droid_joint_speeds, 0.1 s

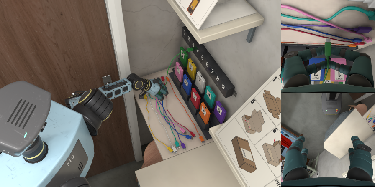R joints 150 29 -103 96 144 -103 -23, 330 -81 565, 0 0 -100, 0 100 0, 112, tips 19 -66 131, 19 66 131, -19 66 131, -19 -66 131. L joints -45 8 63 94 59 -35 -110, 109 692 50, 46 55 -69, -78 62 -2, 6, tips 19 11 108, 19 -11 108, -19 -5 107, -19 5 106. Torso joints 849. Base. Camera 502 -124 1240, -34 50 -80, 87 49 -6

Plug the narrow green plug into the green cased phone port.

[0.00, 0.00, 0.00, 0.00, 0.00, 0.00, 0.00, 0.00, 0.000, 0.000, 0.000, 0.000, 0.000, 0.000, 0.000, 0.000, 0.000, 0.000, 0.000, 0.000, -0.01, 0.00, 0.00, 0.00, 0.01, 0.00, 0.00, 1.00, 0.000, 0.000, 0.000, 0.000, 0.000, 0.000, 0.000, 0.000, 0.000, 0.000, 0.000, 0.000, 0.000, 0.000, 0.000, 0.00]
